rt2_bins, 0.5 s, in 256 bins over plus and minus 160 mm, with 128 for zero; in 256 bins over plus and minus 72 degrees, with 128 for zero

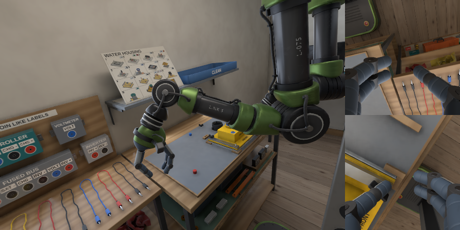R 318 -349 68, 8 5 -100, -83 -55 -9, 32, tips 0 -25 145, 12 24 147, -12 24 146. L 298 458 263, -1 1 -100, 33 94 1, 32, tips 0 25 145, 12 -24 147, -12 -24 147. Base. Camera -73 655 586, 74 -58 -35, -65 -74 -16

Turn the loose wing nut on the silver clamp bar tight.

0 137 139 139 128 128 128 190 128 128 128 128 128 128 128 128 128 128 128 128 128 128 128 191 128 128 128 128 128 128 128 128 128 128 128 128
